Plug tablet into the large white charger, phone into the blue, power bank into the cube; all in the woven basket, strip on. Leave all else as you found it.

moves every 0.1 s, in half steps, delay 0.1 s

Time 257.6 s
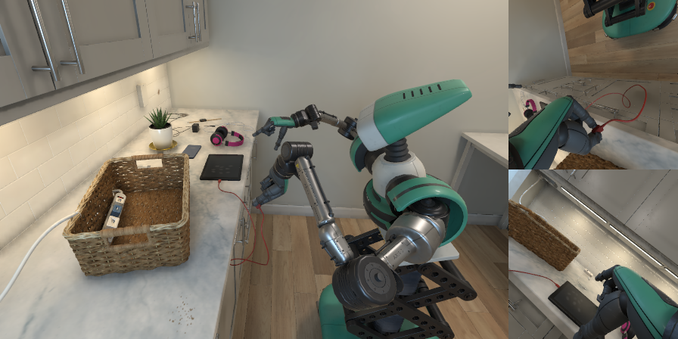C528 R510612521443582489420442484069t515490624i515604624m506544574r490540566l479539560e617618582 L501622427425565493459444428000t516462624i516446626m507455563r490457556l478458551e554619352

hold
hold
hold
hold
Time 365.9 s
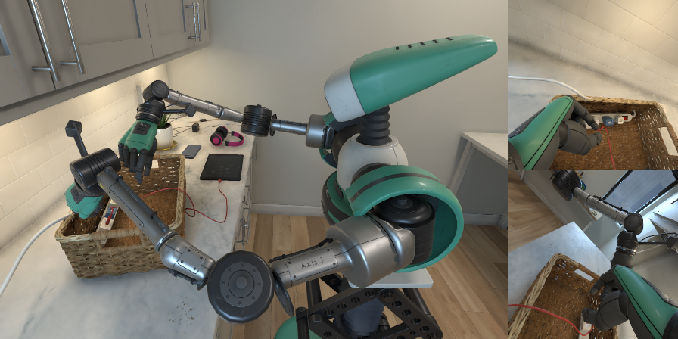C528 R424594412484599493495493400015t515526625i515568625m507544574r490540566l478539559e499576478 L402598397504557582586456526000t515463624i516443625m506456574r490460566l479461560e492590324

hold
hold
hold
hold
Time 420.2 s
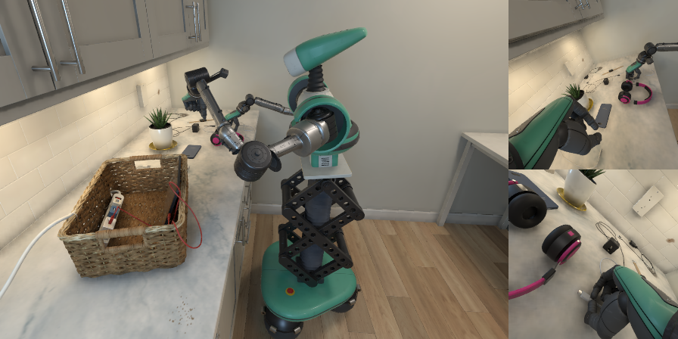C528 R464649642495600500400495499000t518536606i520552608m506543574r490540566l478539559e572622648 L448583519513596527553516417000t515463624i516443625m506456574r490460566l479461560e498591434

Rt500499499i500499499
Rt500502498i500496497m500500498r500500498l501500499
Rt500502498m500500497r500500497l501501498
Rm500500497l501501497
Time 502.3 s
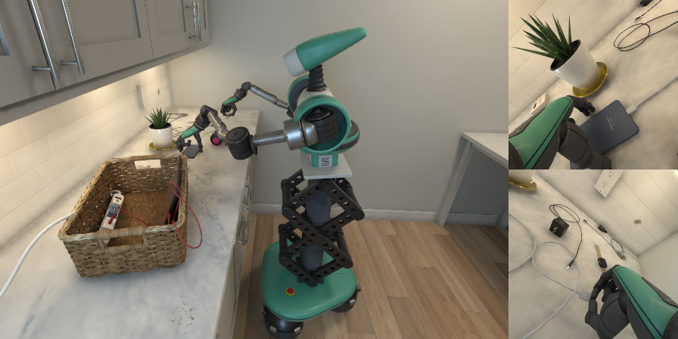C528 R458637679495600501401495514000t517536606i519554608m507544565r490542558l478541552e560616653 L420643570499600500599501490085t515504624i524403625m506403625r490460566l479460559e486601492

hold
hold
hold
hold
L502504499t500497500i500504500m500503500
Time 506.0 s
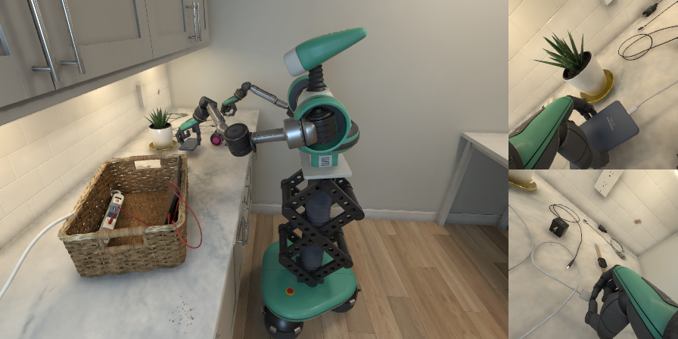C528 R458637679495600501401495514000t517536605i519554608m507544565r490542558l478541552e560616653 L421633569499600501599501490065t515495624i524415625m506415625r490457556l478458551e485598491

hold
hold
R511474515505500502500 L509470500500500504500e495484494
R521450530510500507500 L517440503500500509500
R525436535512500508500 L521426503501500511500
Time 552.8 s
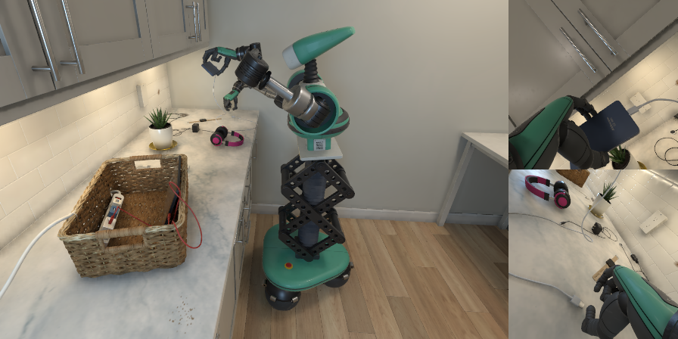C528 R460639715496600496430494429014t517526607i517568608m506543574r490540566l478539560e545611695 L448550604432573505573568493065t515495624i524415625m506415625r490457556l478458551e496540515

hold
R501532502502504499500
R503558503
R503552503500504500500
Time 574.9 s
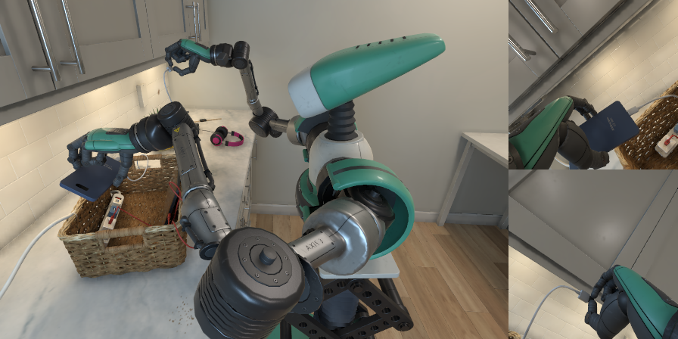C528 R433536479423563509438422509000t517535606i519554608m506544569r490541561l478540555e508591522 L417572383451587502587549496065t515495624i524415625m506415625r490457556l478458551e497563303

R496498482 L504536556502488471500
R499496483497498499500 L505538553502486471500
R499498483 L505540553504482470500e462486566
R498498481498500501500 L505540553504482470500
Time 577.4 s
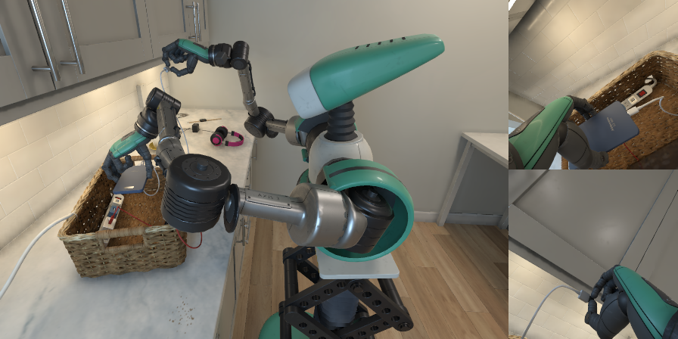C528 R433535475423563507438422510000t517535606i519554608m506544569r490541561l478540555e505590519 L415593420498600501598502519065t514495624i524415625m506414625r490457556l478458551e476560347

R513496518 L481500559501506502500
R513498518503500501500 L481506559502506504500
R513500518 L480512558
R512500521502500499500 L482526552501504502500
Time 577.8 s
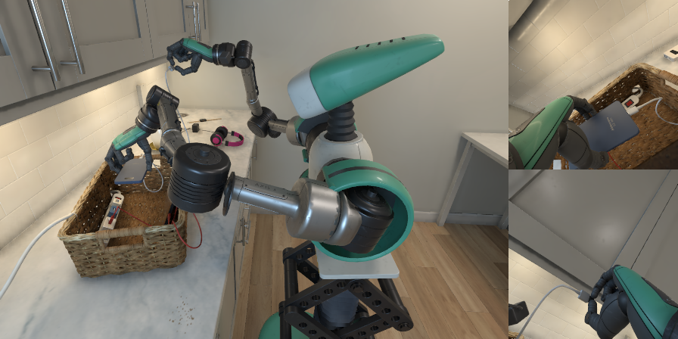C528 R435535478422563508438422509000t517535606i519554608m506544569r490541561l478540555e507591521 L412595431497600501599503515065t514495624i524415625m506414625r490457556l478458551e475561357

R512498521502500499500 L487540543501504502500
R513500518 L491552528e499518522
R512500516502500499500 L495558513501502502500
R512498516504500500500 L500560504
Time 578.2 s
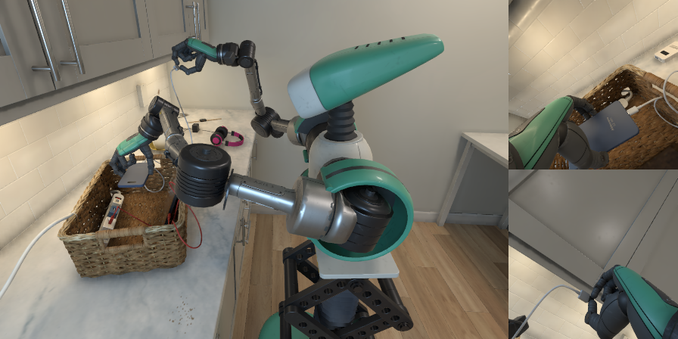C528 R438535483423563508438422508000t517535606i519554608m506544569r490541561l478540555e511592524 L409606440496600501599504513065t514495624i524415625m506414625r490457556l478458551e475566366

R513498518 L502564499
R513498518 L500562500
R512498521502500499500 L500562500
R512500521 L503562501
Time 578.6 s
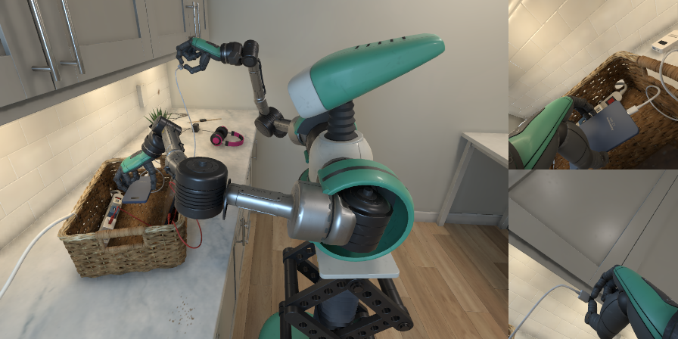C528 R440535487423563509438422507000t517535606i519554608m506544569r490541561l478540555e514592526 L408618440496600501599504513065t514495624i524415625m506414625r490457556l478458551e474571365

R511500519502500499500 L502560499e497522499
R509498509e516496510 L502536499
R503498503e510496507
Re503498501 L500496500
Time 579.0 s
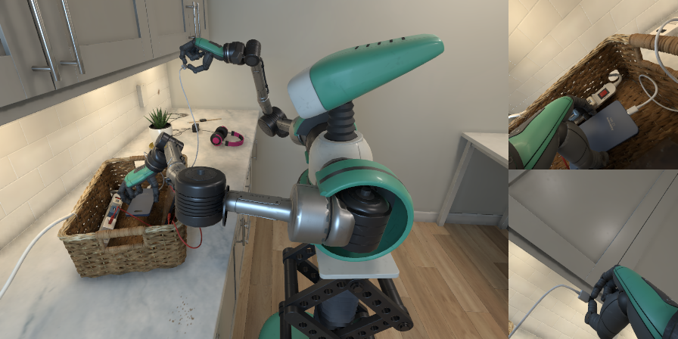C528 R442535490423563510437422506000t517535606i519554608m506544569r490541561l478540555e518592529 L409628440496600501599504513065t514495624i524415625m506414625r490457556l478458551e473575365

hold
hold
hold
L502520499
L502538499
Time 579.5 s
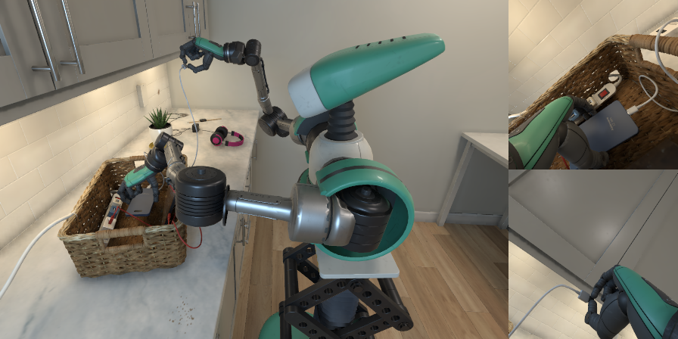C528 R442535490423563510437422506000t517535606i519554608m506544569r490541561l478540555e518592529 L408628440496600502599504513065t514495624i524415625m506414625r490457556l478458551e473575365

L502538499
L500526500
L500522500
L500518500
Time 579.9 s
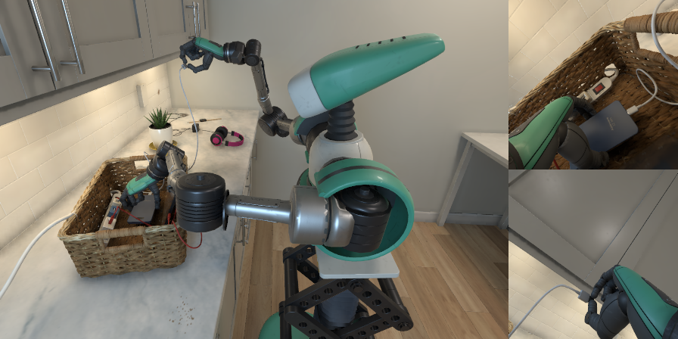C528 R442535490423563510437422506000t517535606i519554608m506544569r490541561l478540555e518592528 L409636440496600501599504513065t514495624i524415625m506414625r490457556l478458551e473580366

L502510499
L502502499
hold
hold
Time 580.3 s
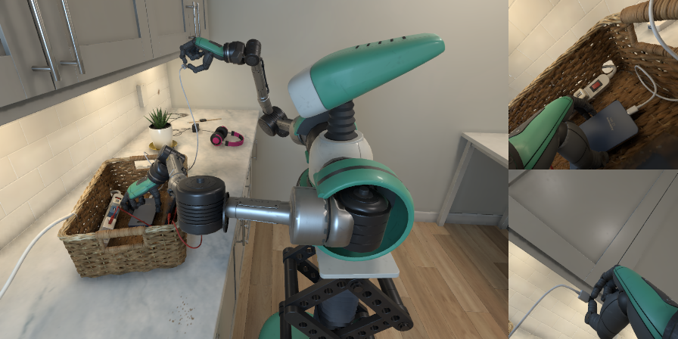C528 R442535490423563510437422506000t517535606i519554608m506544569r490541561l478540555e518592528 L409638440496600501599504513065t514495624i524415625m506414625r490457556l478458551e473581366

L500502500
L500508500
L500512500
L500510500
hold
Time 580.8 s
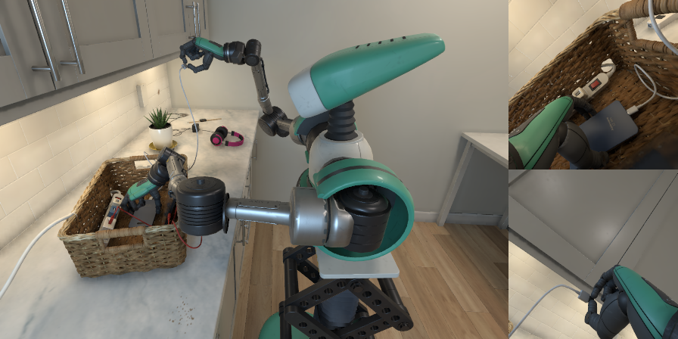C528 R442535490423563510437422506000t517535606i519554608m506544569r490541561l478540555e518592528 L408640440496600502599504513065t514495624i524415625m506415625r490457556l478458551e473582366

hold
hold
hold
hold
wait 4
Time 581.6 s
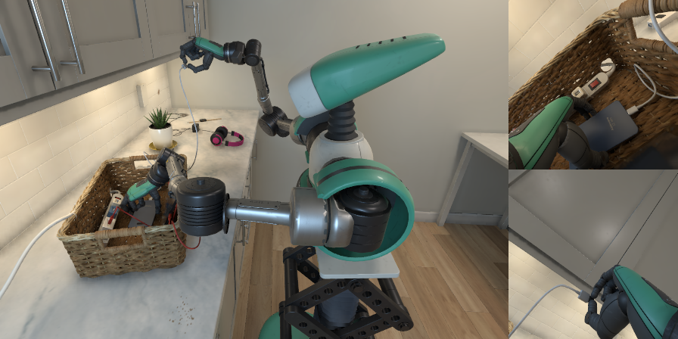C528 R442535490423563510437422506000t517535606i519554608m506544569r490541561l478540555e518592528 L408640440496600502599503513065t514495624i524415625m506414625r490457556l478458551e473582366

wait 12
Li498514499m501512498
hold
L503504501t501484500i499509500m500507500
L501500502t500497500i500501500m499501500
L501498502t500501500i501499500m499499500
R500500500 L501498502t500501500i501499500m500499500
L501496502t500502500i500498500m500498500
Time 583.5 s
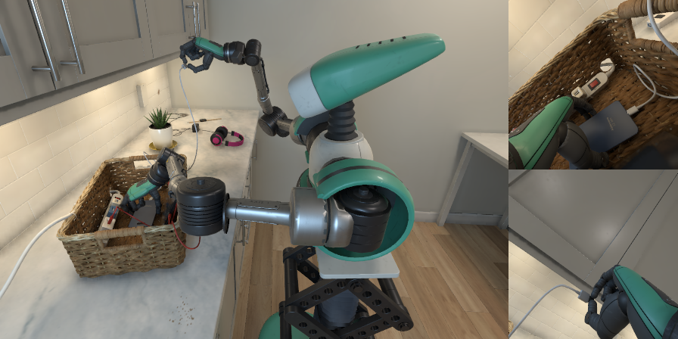C528 R442535490423563510437422506000t517535606i519554608m506544569r490541561l478540555e518592528 L408640440496600501599503513069t514497624i524413625m506413625r490457556l478458551e473582366

L500490500t500502500i500497500m500498500
L500474500t501505500i500494500m500494500r500502502l500501501
L499444498t501503500i500495500m500495500r500501504l501503503
L499420498t501501500r500502507l501502505e500458496
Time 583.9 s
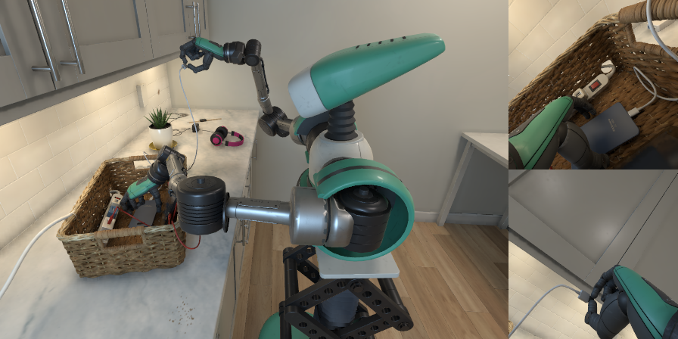C528 R442535490423563510437422506000t517535606i519554608m506544569r490541561l478540555e518592528 L408638440496600501599504513074t514499624i524410625m506410625r490457556l478459551e473581366

L500410500l500501503e503454497
L503408501r500500504l500500502e504456500
L500406500t500499500r500500502l500500502e506458504
L500408500r500500502e507462506
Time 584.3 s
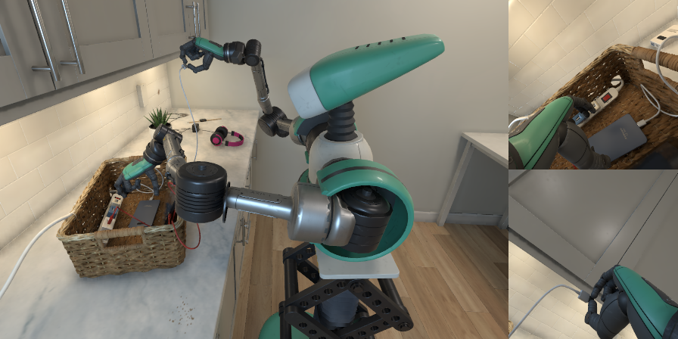C528 R442535490423563510437422506000t517535606i519554608m506544569r490541561l478540555e518592528 L408617440496600502599504513079t515500624i524407625m506407625r490459563l478461556e474570366

L500410500e509462509
L500410500r500500502l500500502e510460513
L500408500r500501501e512460516
L500422500r500501501e513468514
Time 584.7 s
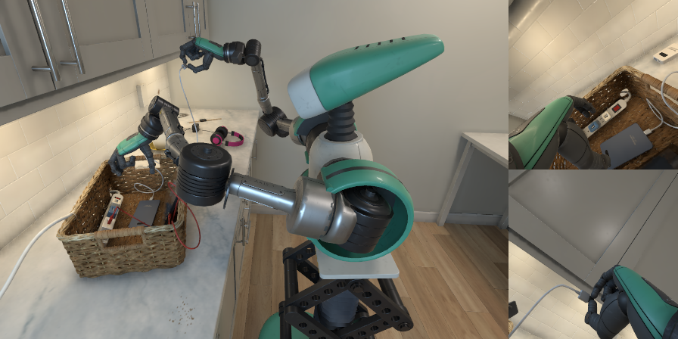C528 R442535490423563510437422506000t517535606i519554608m506544569r490541561l478540555e518592528 L408598440496600502599504513078t515500624i524407625m506407625r490459565l478461558e476562368

L500456500l501500501
hold
L500500500
hold
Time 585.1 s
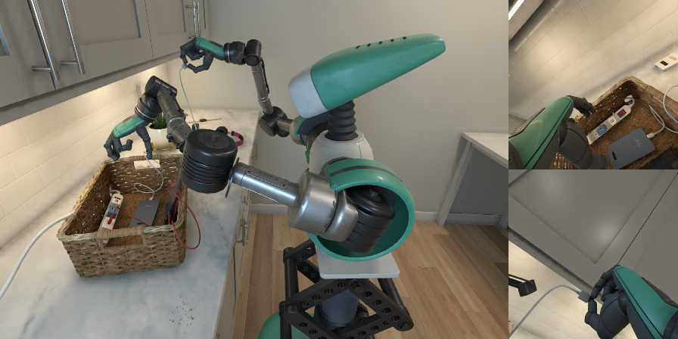C528 R442535490423563510437422506000t517535606i519554608m506544569r490541561l478540555e518592528 L408590440496600502599503512078t515500624i524407625m506407625r490460566l479461559e477559370

hold
Lt500502500i498497500m500510499
Lt500506500i495492500m499531487
Lt500510500i493489499m500546464
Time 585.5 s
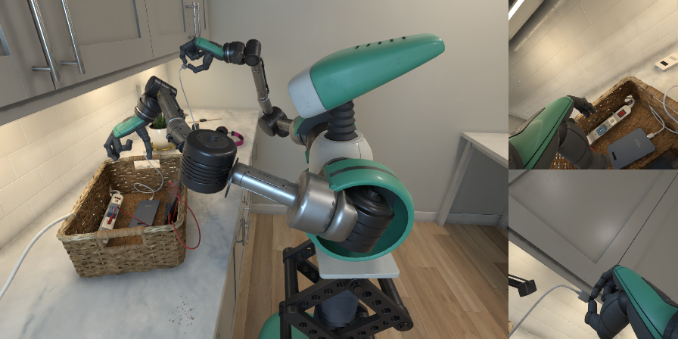C528 R442535490423563510437422506000t517535606i519554608m506544569r490541561l478540555e518592528 L408590440496600502599504512077t515501624i523405625m506412625r490460566l479461559e477559370

Lt500510499i493491498m500537457
Lm501518467
hold
Lm501502493
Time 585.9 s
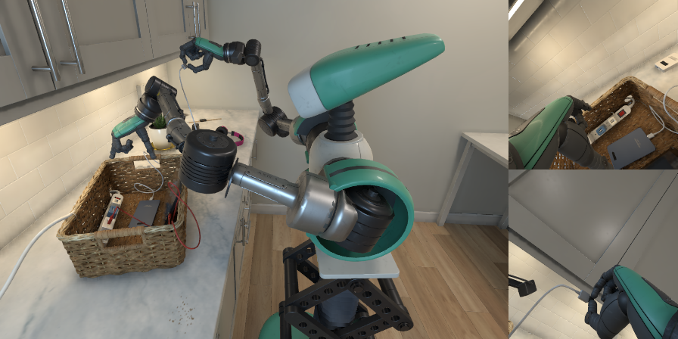C528 R442535490423563510437422506000t517535606i519554608m506544569r490541561l478540555e518592528 L408590440496600502599504512072t515512623i515394624m506456580r490460566l479461559e477559369

Lm501500495
L502496486496502502500t500496501i500504501
L508490455489510505500t500490501i500510502
L512482426484516508500t500489501i500511501
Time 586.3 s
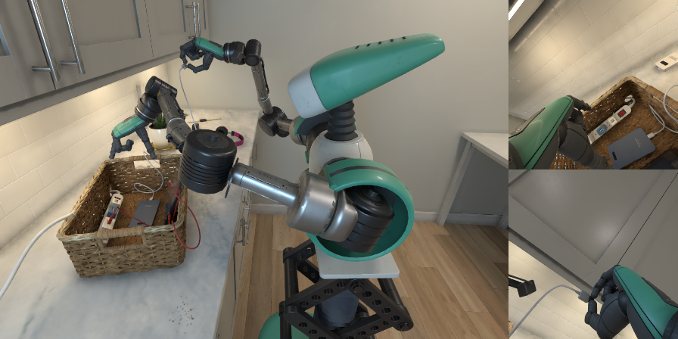C528 R442535490423563510437422506000t517535606i519554608m506544569r490541561l478540555e518592528 L409590439496600501599504512071t515511623i515395624m507456575r490460566l479461559e477559368

L512480413479520507500t500487500i500513500
L514480416477520508500t500488500i500512500e507480420
L515482429476522509500t500487500i500513500
L518482443476524509500t500486500i500513500
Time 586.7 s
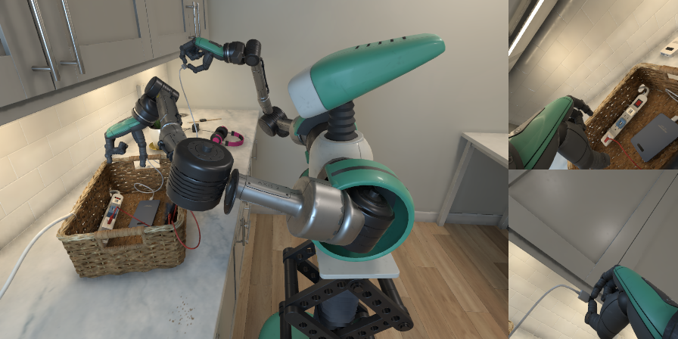C528 R442535490423563510437422506000t517535606i519554608m506544569r490541561l478540555e518592529 L411585420487598486599512495045t515494624i515413625m507456574r490460566l479461559e477555348

L516484459473524508500t500487500i500512500
L514482469474524510500t500498500i500501500
L515486475474524510500t500494499i500507499m500500499r500500499l500500499
L515486480474526510500t500501500i500503500m499500500r500500501l500500501
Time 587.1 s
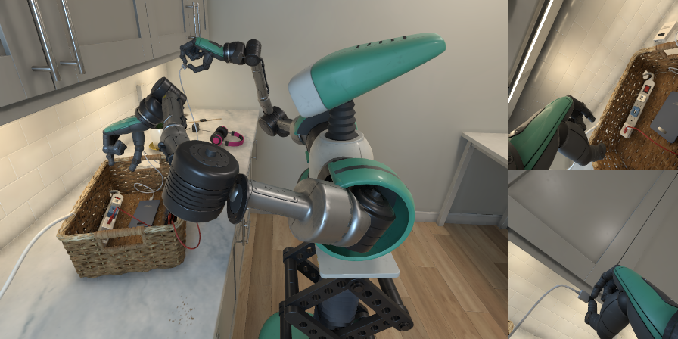C528 R442535490423563510437422506000t517535606i519554608m506544569r490541561l478540555e518592529 L414582411476593471595517475028t515483624i515423625m507456574r490460566l479461559e479553339

L517486483474526510500t500497500i500504500r500500501l500500501
L517486483474524510500t500498500i500502500r500500501l500500501
L515486484474524510500t501488498i501511498m500500498r500500498l500500498
L515486484474524510500t500498500i500501500m501500500r500500499l500500499
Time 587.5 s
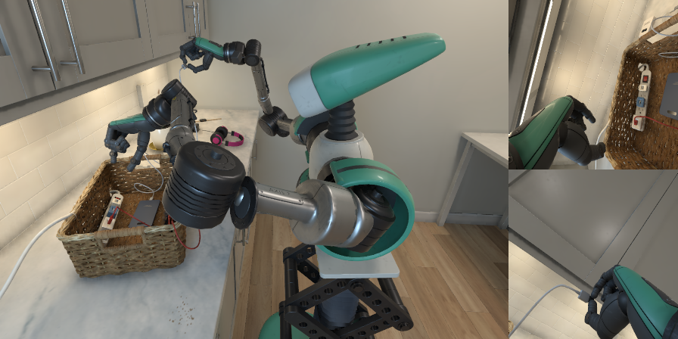C528 R442535490423563510437422506000t517535606i519554608m506544569r490541561l478540555e518592529 L417578407463583459587517454023t515480624i515428625m506456574r490460567l479461560e482551334

L516486482475524512500t500494499i500506499r500500499e518486472
R496506491501496502500 L516486482475524512500t499504501i499495501r500500501l500500501
R485524467503482501500 L516488482474524510500m500500501
R476538447504470498500 L516486482474526510500
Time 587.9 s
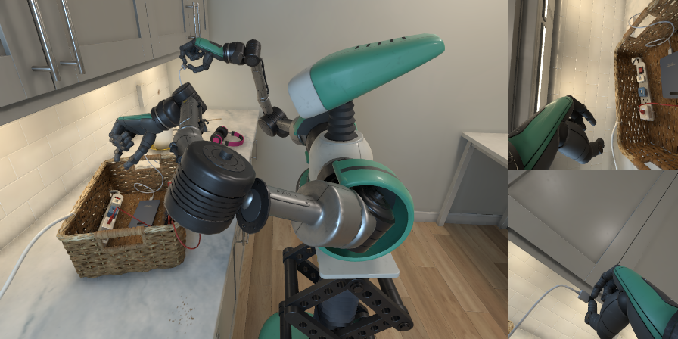C528 R441536488422562508438422504000t517535606i519554608m506544569r490541561l478540555e518594528 L420575403448571452576513437017t515476624i515431625m507456574r490460566l478461559e485549328

R470544441504466498500 L516488482474526510500
R470544441502464499500 L515488480474524510500
R470546441502464499500 L515488480474524510500
R470546441504464498500 L516486482476524509500
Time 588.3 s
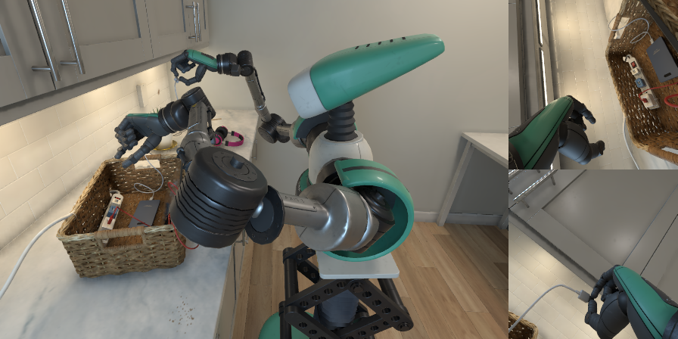C528 R435546475423563490438423487000t517535606i519554608m506544569r490541561l478540555e517602526 L422572399434557451562505422020t515478624i515429625m507456574r490460566l478461560e489549321

R470544439504464500500 L516488486476524509500
R470544439503464501500 L515488489474524510500
R470544441502464499500 L516488492475524512500e521494475
R473542442502462499500 L516488497475524512500
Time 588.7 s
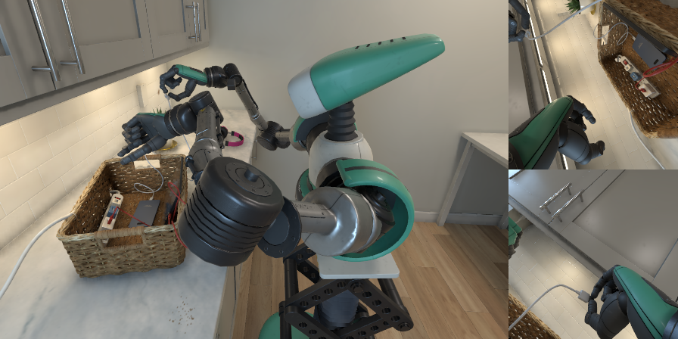C528 R429556462429564472443424469000t517535606i519554608m506544569r490541561l478540555e515608522 L425569397422542454547493412020t515478624i515429625m507456574r490460566l478461560e493548315

R475536441502460499500 L518490501474526510500
R478534442504462498500 L517490503474526510500
R478530444504462500500 L518490505476524509500
R479530446504460500500 L517490508474524510500
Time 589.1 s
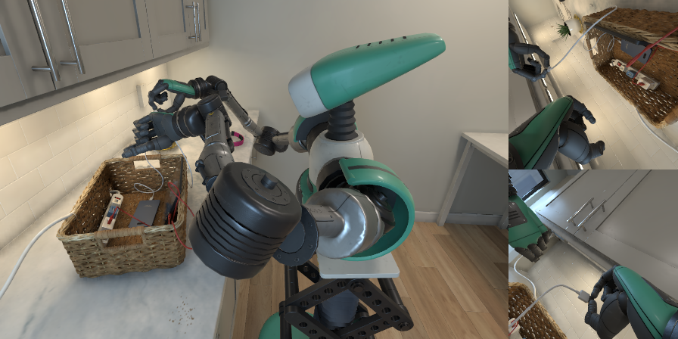C528 R425563450438565457452425455000t517535606i519554608m506544569r490541561l478540555e512610518 L428566397412529462533480408020t515478624i515429625m507456574r490460566l478461560e496548312

R482528447502460499500 L517488508475524512500
R483524448502462499500 L517488508475524512500
R483526448504462498500 L518490509474524510500
R482524447504462500500 L517490508474526510500
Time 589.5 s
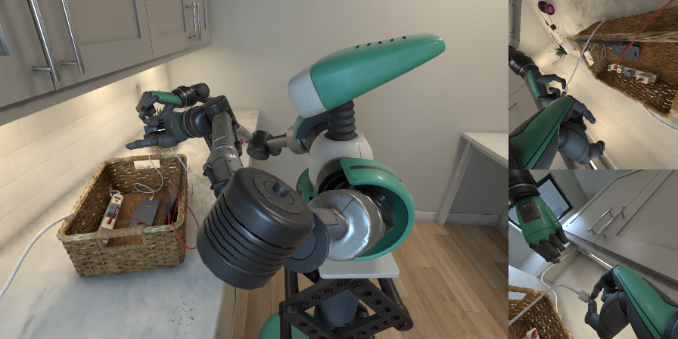C528 R421569438453567442467426441000t517535606i519554608m506544569r490541561l478540555e504611510 L431563399405515474519465408020t515478624i515429625m507456574r490460566l478461560e499548309

R484526446504462500500 L517488508476526509500
R484524446502462499500 L514490507479520507500e516494488
R484524446502462499500 L508494503489512505500
R482524447504462498500 L503498501496504502500
